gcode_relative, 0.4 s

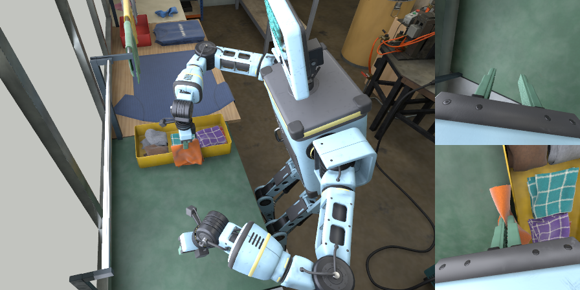R 486 -133 135, 1 1 -100, 4 -100 0, 3. L 527 337 163, 34 -16 -93, -94 -13 -32, 44. Base. Camera 522 714 1086, -14 -65 -75, -98 19 2

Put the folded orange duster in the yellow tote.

T1 G91 G1 X1.9 Y-37.5 Z-14.5 A0.0 B0.0 C0.0 S0.0
